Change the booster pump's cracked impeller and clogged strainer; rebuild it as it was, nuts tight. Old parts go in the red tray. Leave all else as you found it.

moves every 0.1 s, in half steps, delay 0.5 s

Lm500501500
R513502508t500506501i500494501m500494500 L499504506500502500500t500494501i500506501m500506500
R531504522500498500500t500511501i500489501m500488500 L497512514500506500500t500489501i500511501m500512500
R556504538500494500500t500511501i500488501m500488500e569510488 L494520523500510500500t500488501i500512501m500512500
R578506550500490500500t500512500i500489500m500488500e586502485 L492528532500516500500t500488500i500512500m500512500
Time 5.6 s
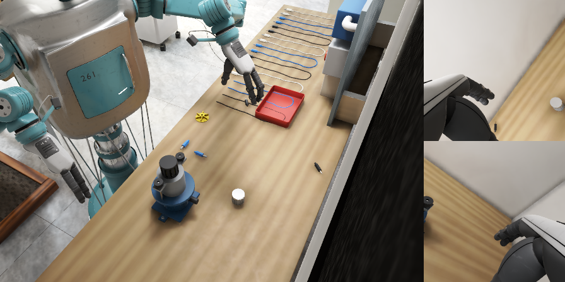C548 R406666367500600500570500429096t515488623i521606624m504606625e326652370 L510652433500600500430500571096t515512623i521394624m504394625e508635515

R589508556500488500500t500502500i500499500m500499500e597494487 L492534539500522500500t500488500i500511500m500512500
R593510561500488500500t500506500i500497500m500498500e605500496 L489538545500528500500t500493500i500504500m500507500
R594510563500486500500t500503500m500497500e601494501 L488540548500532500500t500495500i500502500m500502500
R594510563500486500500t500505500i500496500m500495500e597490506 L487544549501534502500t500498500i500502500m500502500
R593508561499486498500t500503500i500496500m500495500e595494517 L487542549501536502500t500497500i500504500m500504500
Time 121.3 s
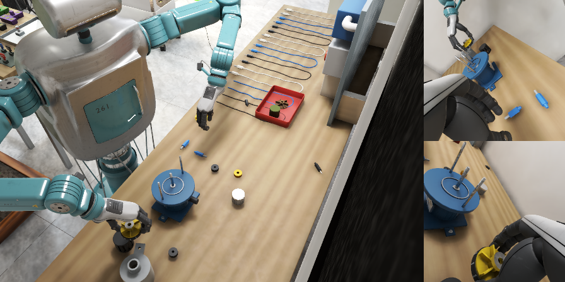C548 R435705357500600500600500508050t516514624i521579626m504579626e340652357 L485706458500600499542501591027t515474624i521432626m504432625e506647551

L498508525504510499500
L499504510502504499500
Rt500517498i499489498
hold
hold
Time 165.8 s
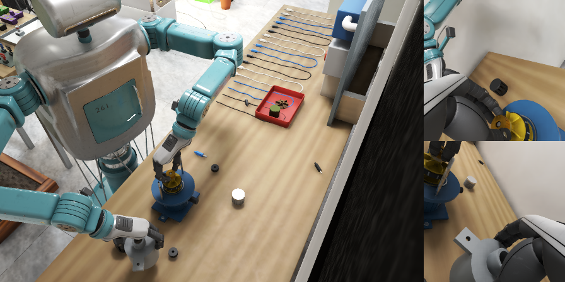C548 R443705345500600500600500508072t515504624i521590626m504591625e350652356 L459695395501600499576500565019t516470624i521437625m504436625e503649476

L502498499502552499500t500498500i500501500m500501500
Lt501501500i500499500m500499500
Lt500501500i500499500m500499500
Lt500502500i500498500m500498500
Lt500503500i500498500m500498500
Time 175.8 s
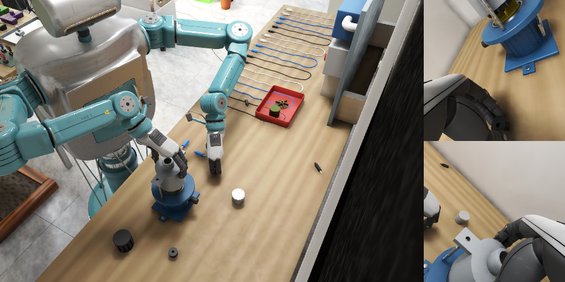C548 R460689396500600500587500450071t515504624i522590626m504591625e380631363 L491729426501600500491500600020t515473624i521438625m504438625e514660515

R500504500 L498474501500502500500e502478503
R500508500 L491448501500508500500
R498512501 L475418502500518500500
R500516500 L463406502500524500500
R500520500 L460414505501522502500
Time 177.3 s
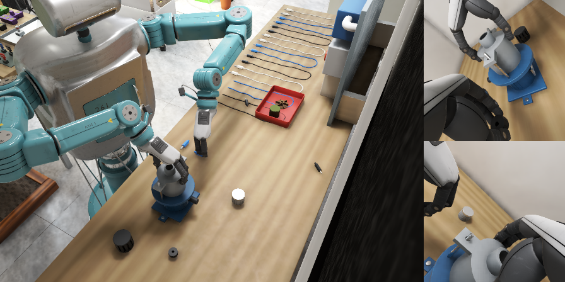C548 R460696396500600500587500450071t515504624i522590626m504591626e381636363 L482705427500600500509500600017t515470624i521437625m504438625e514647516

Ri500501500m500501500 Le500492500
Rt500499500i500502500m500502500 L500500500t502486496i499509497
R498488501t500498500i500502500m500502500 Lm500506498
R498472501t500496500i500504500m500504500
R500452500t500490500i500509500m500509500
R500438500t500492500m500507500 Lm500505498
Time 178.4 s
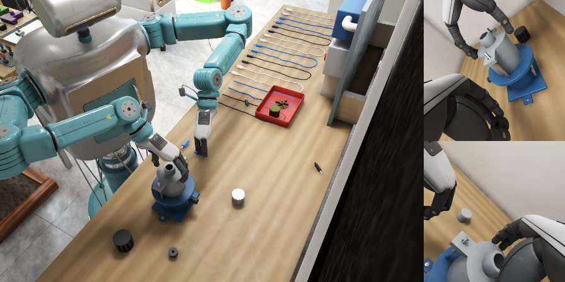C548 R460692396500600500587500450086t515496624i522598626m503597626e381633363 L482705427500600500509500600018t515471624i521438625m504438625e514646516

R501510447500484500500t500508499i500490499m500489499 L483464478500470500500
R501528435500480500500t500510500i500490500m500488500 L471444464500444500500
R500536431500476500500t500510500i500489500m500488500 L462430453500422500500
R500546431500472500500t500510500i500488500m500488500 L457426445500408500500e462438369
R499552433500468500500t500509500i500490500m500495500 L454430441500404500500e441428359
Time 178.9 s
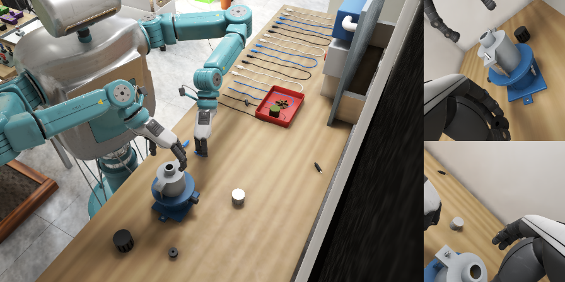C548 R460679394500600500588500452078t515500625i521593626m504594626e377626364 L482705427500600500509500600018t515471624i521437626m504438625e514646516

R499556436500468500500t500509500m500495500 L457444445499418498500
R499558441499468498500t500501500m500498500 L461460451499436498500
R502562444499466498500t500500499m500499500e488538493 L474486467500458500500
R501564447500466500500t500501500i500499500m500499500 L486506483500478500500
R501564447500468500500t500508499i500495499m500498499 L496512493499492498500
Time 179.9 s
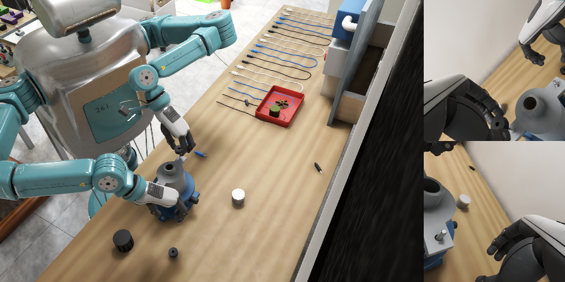C548 R460701363500600500600500499035t515521624i521570626m504571625e365646356 L466683406500600500418500557018t515471624i521437626m504438625e497628473

R500524478497492499500
R500516486498494501500
R500510493
L500500500501498502500
hold
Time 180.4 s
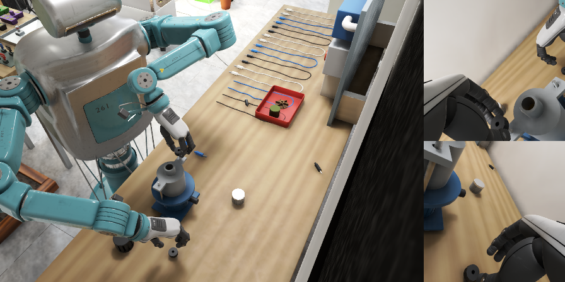C548 R460716350500600501598500522030t515524624i521569625m504570625e369658357 L466684406501600500418501557018t515471624i521437626m504438625e496629472

R500498500
hold
hold
R500510512 L500506500
R503522522 L503512501498500501500
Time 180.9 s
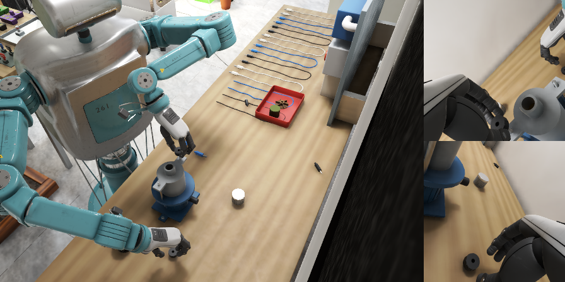C548 R460720347500600500597500526030t515524624i521570625m504570625e371661358 L466684406501600500418500557018t515471624i521437626m504438625e496629472

R503534522 L503518501
R502536518t500502500i500497500m500498500e502510503 L501522502
R501532509t500504500i500495500m500495500e502508503 L500522500
R499522503t500504500i500495500 L499518498
R500512500t500504500i500495500m500495500
R500504500502498499500t500504500i500495500m500495500
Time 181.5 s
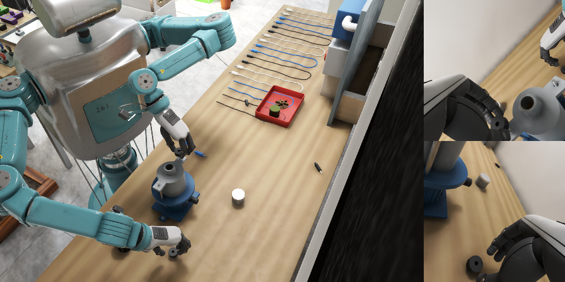C548 R461722349500600500597500526030t515524624i521570625m504570625e370662358 L466685406500600500417500556018t515471624i521437626m504438625e497629472

Rt500499500i500499500m500495500 L500502500
R500502500500500500500t500505499i500497499m500499499
Rt501511497i500494498m500499499
Rt501514496i500493497
Ri499493498m500497499
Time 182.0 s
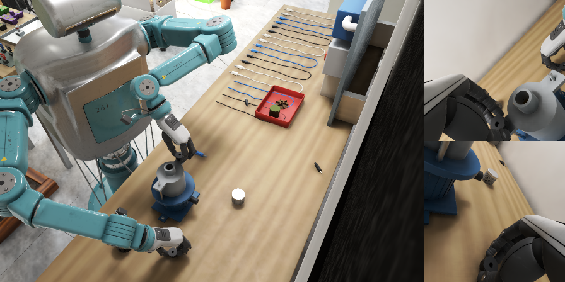C548 R461729351500600500597500526022t515528624i521564626m504565625e371664359 L466690406500600500417500556018t515471624i521438626m504438625e497632472

Rt501512497i499492498m500495498
hold
R500490500t501512497
R500474500500498500500
R498448508500488500500t501513496i500491497
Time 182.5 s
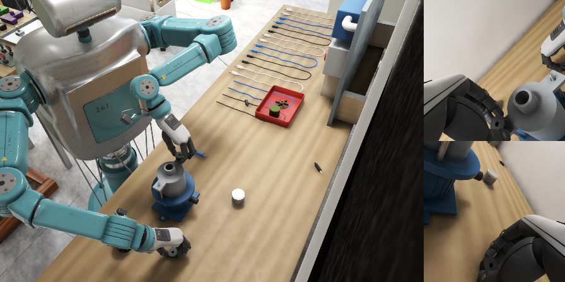C548 R461729351500600500596500526019t516529624i521562625m504564625e371664359 L466690406500600499417500556018t515471624i521438626m504438625e497632472

R495422525500470500500
R490404540500452500500t501514496e502462496
R486398552500438500500i499491497e512458500
R483396561500430500500e524460504
R483394566500424500500e534460509
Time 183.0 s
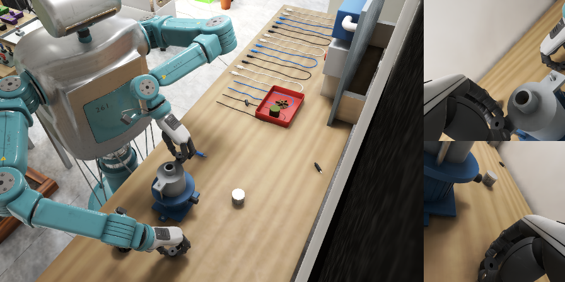C548 R461728351500600500596500527018t515529624i521562625m504563625e371663358 L466690406500600499417500556018t515471624i521438626m504438625e497632472

R483400569501426502500e544460512
R482408571501430502500e540462514 Lt500486496i500509497
R481428570501442502500e535468513
R483454566501456502500
R488484548501472502500
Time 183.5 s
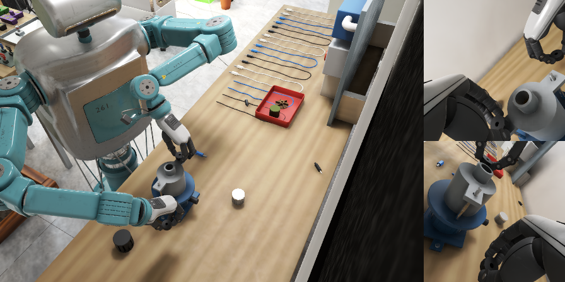C548 R458703362501600500576500565018t515530624i521562625m504563625e372654358 L466690406500600500417500556018t515471624i521438626m504438625e497632472

R493508526500484500500
R498516511500492500500 L500502500
hold
hold
hold
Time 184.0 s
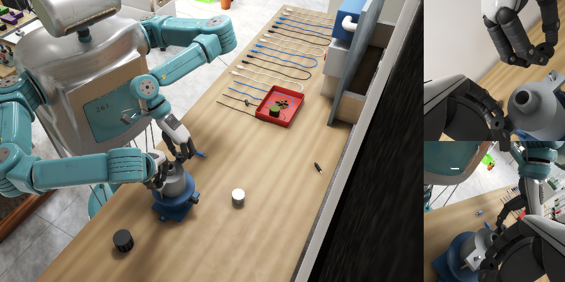C548 R453682380501600500530500596018t515530624i521562625m504563625e380646361 L466690406500600500417500556017t515471624i522438625m504438625e497632472

R500508500503500501500
R500514500
R502518499
R502522499
R500522500
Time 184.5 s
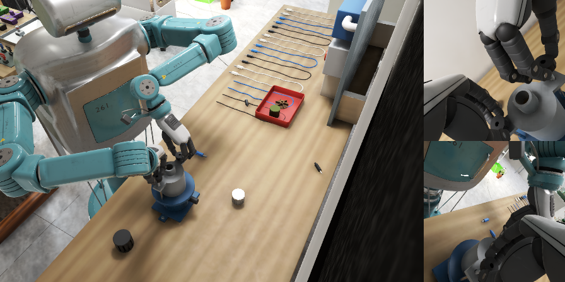C548 R452684383500600500522500598018t515530624i521562625m504563625e381647361 L466690406500600500417500556017t514471624i522438625m504438625e497632472

R500520500
hold
R500504500
hold
hold
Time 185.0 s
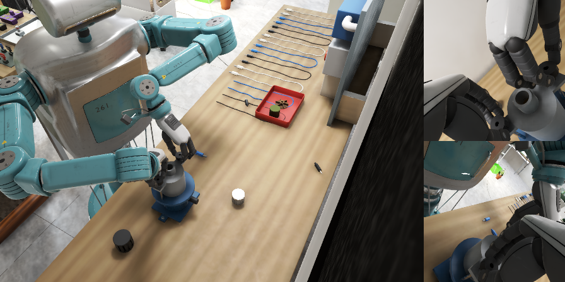C548 R452688383500600501522499598018t515530624i521562625m504563625e381649361 L466690406500600499417500556017t514471624i522438625m504438625e497632472

R502504499498550501500e459492484 L500502500500550500500
R503504501498598501500 L498502501500598500500
R501502502500614500500e408476476 L499502503500614500500e554520586
R503502501502608499500e426458489 L499502503500610500500t502486496
R503502501502602499500 L499502503500602500500e531516561
R503502501502594499500 L501502502500596500500
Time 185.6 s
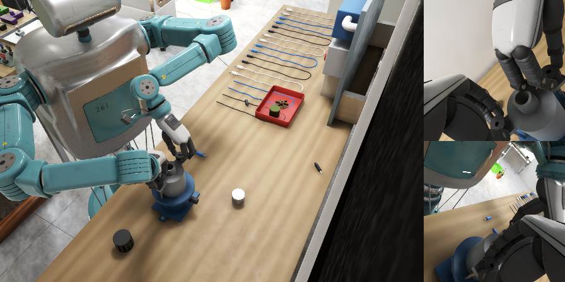C548 R452690383500600500525500597018t515529624i521562625m504563625e381650361 L466690406500600500419500559017t514470624i522438625m504438625e497632472

R502504499502590499500 L501502502500592500500e514524525
R502504499500588500500e508484505 L501502502498590501500
R502504499501588502500e526518500 L501502502498588501500e503556491
R503504498501592502500 L502502499500590500500e496586469
R503504498500604500500e568500513 L503504501502602499500
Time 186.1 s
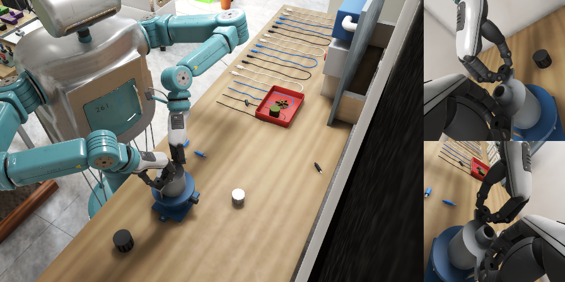C548 R453690384500600500593500536018t515529624i521562625m504563625e362642357 L466690407500600500501500600017t514470624i522438625m504438625e508636489

R503504498498608501500t502510498i499493498m501496499 L501504502500608500500t501489497i499506498m500503499
R501502497498572501500t501504499i500498499m500499499 L501502502501574502500t500497499i500502499m500501499
Rt501500500i500501500m500501500 L500502500t499500500i500499500m500499500
Rt500499500i500502500m500502500 L500502500t499501500i500499500m500498500
Ri500502500m500502500 Lt500502500i500498500m500498500
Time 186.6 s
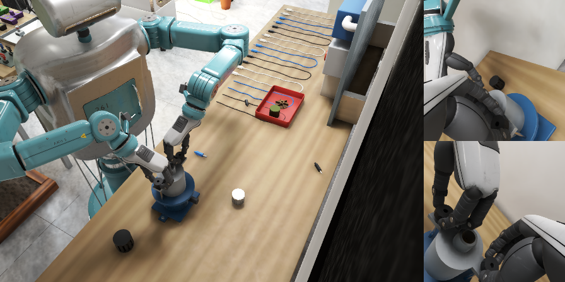C548 R453690384500600501590501457018t514530624i521562625m504563625e365640357 L466690407501600500573500568017t515471624i522438625m504438625e510648489

Rt500498500i500503500m500502500 Lt500502500i500498500m500497500
Rt500496500i500504500m500504500 Lt500505500i500494500m500494500
Lt500503500i500495500
R500500500500498500500t501498500i500503500 L500498500499498498500m501497500
R500500500500462500500i500502500m500501500 L500498500499462498500
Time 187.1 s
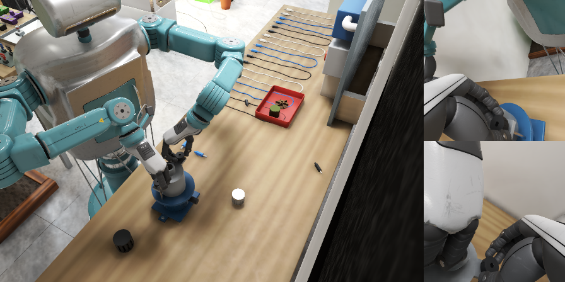C548 R454690384500600500565500424022t514527624i521563625m504565625e377638360 L466690407500600500595500532021t515473624i522436625m503436625e505653480

R498500501500418500500t501500500i500502500 L500500500500416500500
R497498502500398500500e422516479 L497498499498396501500
R497500499502398499500e437506488 L499498496498398501500
R501500497502402499500 L501500494498404501500m499496501
R498500497502406499500 L501500494501406502500m498496501e501484504
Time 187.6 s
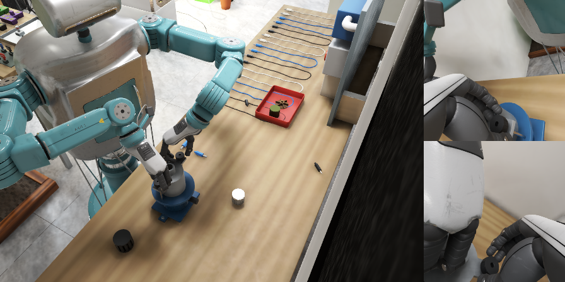C548 R454690384500600500566500425029t514524624i521568625m504569625e377638360 L466690407500600500595500532031t515476624i522430625m504431625e505653480

R497498499501406497500 L499498498499406503500m499498501e495522482
R499496498501402497500e523554499 L499498498498400501500
R501500497500394500500e554574505 L501500497500394500500m501501500e476500442
R499502498500388500500t501504500i500497500m500496500 L501498494500388500500t500496500i500504500m501506499
R499502498500382500500t501505500i500496500 L499500496500382500500t500495500i500505500e452482412
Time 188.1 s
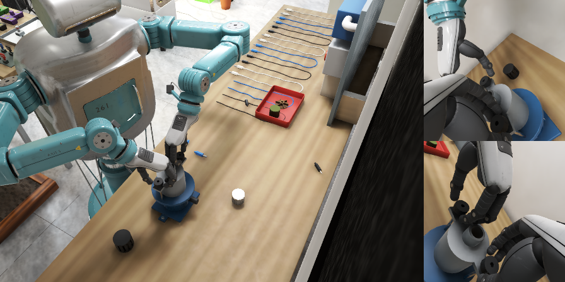C548 R453690384499600500600501504031t515524624i521570625m504569625e362642357 L466690407501600500534500594031t515476624i522430625m504430625e511646492

R502500499499378498500m500496500 L501500497500378500500i500505500m500506500e434440410
R500500500499376498500t500504500i500496500m500496500 L502500499500376500500t500496500i500505500m500505500e420406418
R500498500498412501500t500503500i500496500m500496500 L503498501501412497500t500496500i500505500m500499500e432398451
R498500501497504502500t500501500i499500500m501500500 L501498502499502498500t501500500i499501500m500501500e484430508
R500500500497584502500t500506498i499498499m500499499 L499500503500582500500t501496499i499503499m500504499e545482561
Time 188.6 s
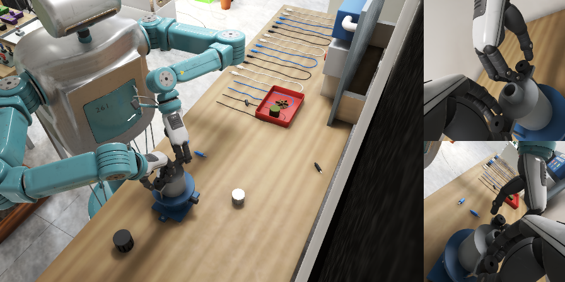C548 R453690383500600500556500583027t515526624i521568625m504567625e370654357 L466690406499600500444500583027t515475624i522432625m504433625e506648481

R498500501498618501500t500512496i499495498m500498498 L498500504500618500500t501489497i499506498m500505498
R501502502500622500500t501513496i500493498m500495498 L499500503500624500500t500485496i500509497m500505498
R502500503499618498500t502513497i500492498 L499500503500618500500t499487496
R502500503499610498500m500495499 L499498503500612500500t499486496i500510497m500505498e542526575
R503500501502602499500 L499498503500604500500
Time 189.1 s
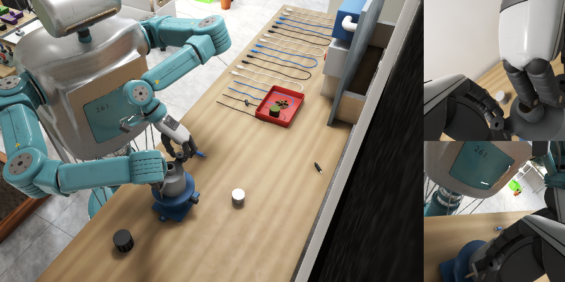C548 R453690383500600500507500600021t515528624i521565625m504564625e389654364 L466689406500600499410500543021t516472625i521437626m504435626e492629467

R503500501502594499500t501513496i499494498 L501500502498598501500t499487496
R503500501500592500500 L501500502498594501500
R503500501500592500500 L503498501498592501500
R502500499502592499500 L503498501498592501500e500572478
R503500498502598499500 L503500501500598500500e489580454
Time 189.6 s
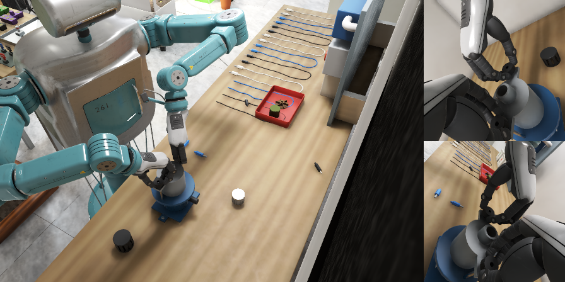C548 R453690384499600499590501545019t515530624i521564625m504563625e365653356 L466690407501600501491499600018t516470624i522437625m504437625e507635488

R503500498500610500500 L503500501500608500500
R503500498499590498500t501506498i500497499m500497499 L503498501500590500500t500493498i499505498m500503499
R502500499499546498500t500501500i500501500m500500501 L500498500500546500500t500501500i500501500m500501500
Rt501500500m500501500 L500500500499512498500i500499500m500499500
R500500500501502502500t500499500i500502500m500502500 Lt500501500i500498500m500498500
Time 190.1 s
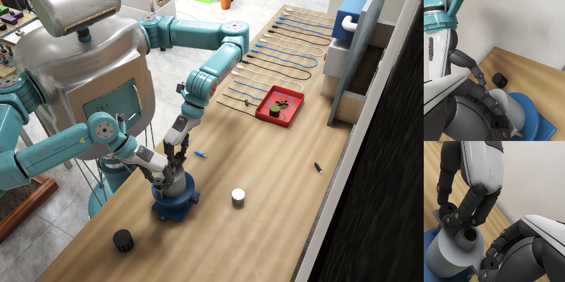C548 R453690384500600500593501464019t515530624i521564625m504564625e365648357 L466690407500600500568500573017t515470624i522438625m504437625e510646490

Ri500502500m500503499 Lt500501500i500498500m500497500
Rt500498500i500503500m500503500 Lt500503500i500497500m500497500
Rt500498500i500502500m500503500 L500500500t499504500i500495500m500496500
R500500500500498500500
R500500500500466500500t500498500m500502500 L500500500500466500500
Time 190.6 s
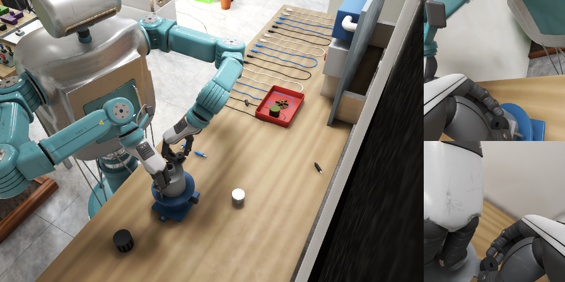C548 R453690384501600500565499424022t515528624i521565625m504564625e377646360 L466690407500600499595500532021t516472624i522436626m504436625e505654480

R498500501501420502500i500501501 L499500498502420499500i499499500
R497500502500398500500 L497498499500398500500m501499500e527468563
R497500499499398498500i500501500e435506488 L498500497498400501500
R498500497502402499500i500501500 L499502496498404501500
R499500496502404499500 L498502497501404502500m499496501e501472509
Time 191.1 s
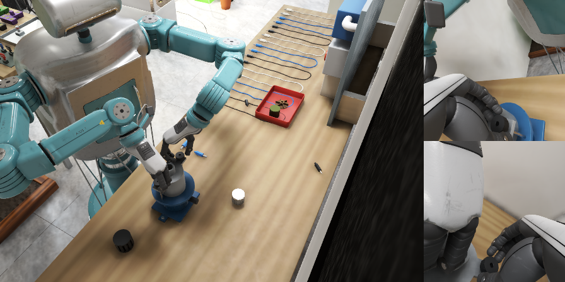C548 R454690384500600500567500426028t515525624i521568625m504568625e377646360 L466690407500600500594500534030t515476624i522431625m503431625e506654480

R499498498502406499500 L496500498501404502500m499498500e495506484
R499498498500404500500 L499500498500402500500e489520464
R499502498500398500500 L502500496498398501500m500501500
R499502498500392500500t500503500i500497500m501497500 L501498494497392499500t500497500i500504500m500503500
R497500499500384500500t500504500i500495500m501495500 L501498497499386498500t500495500i500505500m500505500
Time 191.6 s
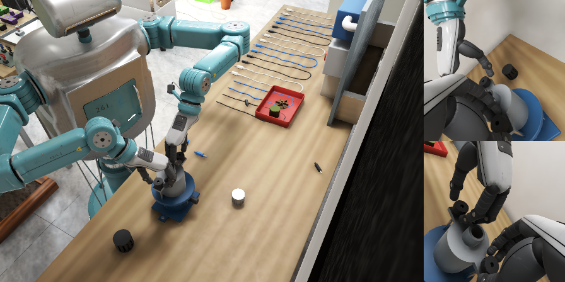C548 R453690384499600500600501503030t515524624i521569625m504569625e362648356 L466690407501600500536499593031t515476624i521430625m504430625e510646492

R500498500500378500500t500504500i500495500 L501500497500380500500i500505500m500505500e438462409
R502500499502376499500t500504500i500495500m500495500 L502502499502378499500t500496500i500506500m500505500e426424417
R500500500500400500500t500503500i500499500m500502500 L502498499501398497500t500496500i500506500m500505500e427414436
R497500499497486499500t500499500i500498500m499500500 L500498500499484498500t500501500i500501500m500505500
R498500501496572501500t500505499i500496499m500498499 L498500501500570500500t501496499i500503499m501501499e539482553
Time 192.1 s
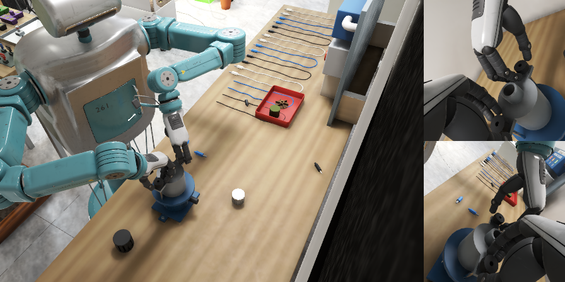C548 R452690383499600500559501581027t515526624i521568625m504568625e370654357 L466690406500600500447500585028t515475624i521432626m504431625e506646482

R499500503498614501500t501511497i500492498m500495499 L498498504501614502500t501490497i500507497m501502498
R501500502500622500500t501513496i500491497 L498498504500622500500t500485496i499510497m501503498
R503500501500618500500t502513496m500495498e404490474 L499500503500618500500m500505498e558522589
R503500501499612498500i499492497 L499498503500612500500i499511496
R503500501501604497500 L502498503501604502500
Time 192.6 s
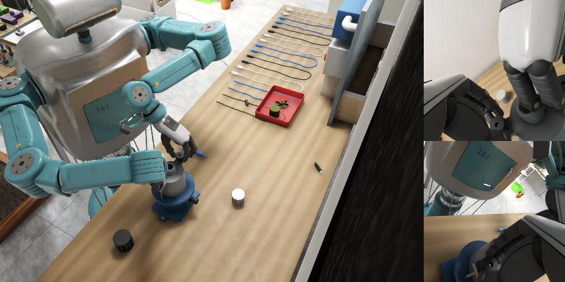C548 R452690383500600500503500600022t515528624i521565626m504565625e389654364 L466690406500600500409500540021t515473625i521437626m504437626e493633466

R503500501501596497500 L502500503499596503500
R503500501502592499500t501512497 L504500502499592503500i500511497
R503500501500592500500 L503498501498592501500
R502500499500592500500 L503498501500592500500e499562479
R502500499500598500500 L503498501501596502500e489574457
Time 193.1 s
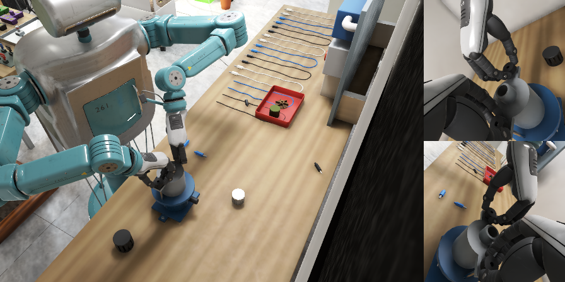C548 R453690384499600499587501548018t515530624i522563625m504563625e366653357 L465690407501600501488499599018t516470624i521437625m504436625e507636487

R503500498500608500500 L504500499501606502500
R503500498499596498500t500507498i500495499m500498499 L503500501499598503500t499492498i499506498m500503499
R502500499499554498500t500501500i500499500m500499500 L503498501498556501500t500499500i500501500m500501500
Rt501500500i500501500m500501500 Lt500501500i500499500m500499500
Rt501500500i500502500m500502500 L500500500t500501500i500499500m500498500
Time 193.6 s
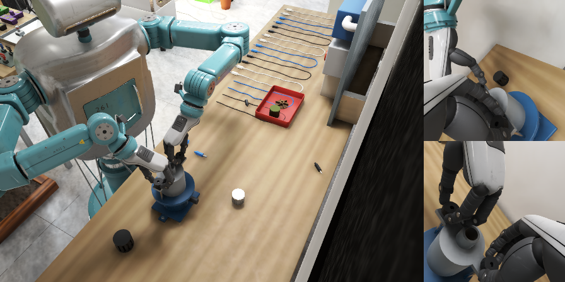C548 R453690384499600500595501468018t516530624i521563625m504563625e364648356 L466690407501600500566499575017t516470624i522438626m504436625e510647490

R500500500t501499500i500503500m500503500 Lt500502500i500498500m500498500
R500500500500500500500t500498500i500503500m500503500 Lt500502500i500498500m500497500
Rt500497500i500503500m500503500 Lt499505500i500494500m500496500
Lt499504500i499496500
R500500500500474500500i500502500m500502500 L499500498502474499500
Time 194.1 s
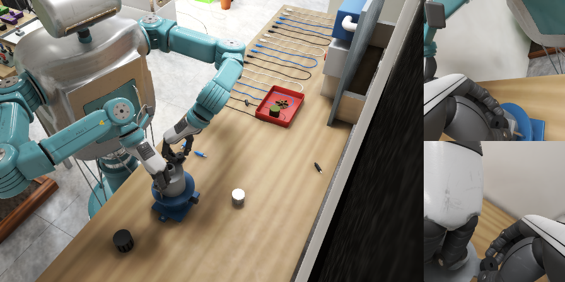C548 R453690384500600500565500424021t515528624i522564625m504564625e377645360 L466690407500600499595500531021t516471624i522436626m504435626e505655480

R498502501500430500500t500499500 L499500498502430499500
R497500502500400500500 L499500498502400499500e528474561
R496498501502396499500t500499500e429510487 L501500497500394500500i500500499m500499500
R498500497502400499500i500501500 L499502496498398501500
R499502496502400499500e475508498 L499504496498402501500m499496501e503474512
